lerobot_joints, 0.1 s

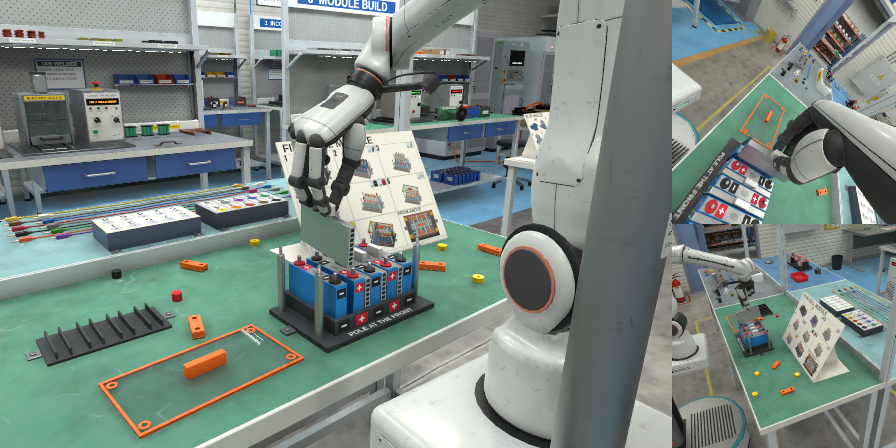R joints 11 -4 113 9 95 -145, 461 53 223, 9 1 -100, -5 100 0, 5, tips 21 54 176, 33 80 178, 8 80 177, -14 60 80, -31 59 73. Torso joints 496. Base. Camera -211 521 438, 77 -56 -30, -58 -81 1
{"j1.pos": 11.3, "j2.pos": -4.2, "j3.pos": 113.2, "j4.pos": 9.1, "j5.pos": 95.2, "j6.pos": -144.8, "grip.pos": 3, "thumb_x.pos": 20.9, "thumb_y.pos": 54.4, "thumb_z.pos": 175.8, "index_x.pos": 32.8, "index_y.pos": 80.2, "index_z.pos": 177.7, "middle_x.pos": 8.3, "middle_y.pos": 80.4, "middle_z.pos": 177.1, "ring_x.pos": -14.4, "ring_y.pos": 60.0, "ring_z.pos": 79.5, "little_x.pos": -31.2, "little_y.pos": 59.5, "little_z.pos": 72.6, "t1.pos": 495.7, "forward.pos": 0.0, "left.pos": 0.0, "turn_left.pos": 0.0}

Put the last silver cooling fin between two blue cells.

{"j1.pos": 12.5, "j2.pos": -3.5, "j3.pos": 114.3, "j4.pos": 10.7, "j5.pos": 95.1, "j6.pos": -147.6, "grip.pos": 0, "thumb_x.pos": 26.0, "thumb_y.pos": 92.3, "thumb_z.pos": 158.8, "index_x.pos": 29.8, "index_y.pos": 61.8, "index_z.pos": 170.2, "middle_x.pos": 7.4, "middle_y.pos": 61.9, "middle_z.pos": 167.7, "ring_x.pos": -14.7, "ring_y.pos": 60.4, "ring_z.pos": 79.1, "little_x.pos": -30.4, "little_y.pos": 59.0, "little_z.pos": 72.9, "t1.pos": 495.7, "forward.pos": 0.0, "left.pos": 0.0, "turn_left.pos": 0.0}
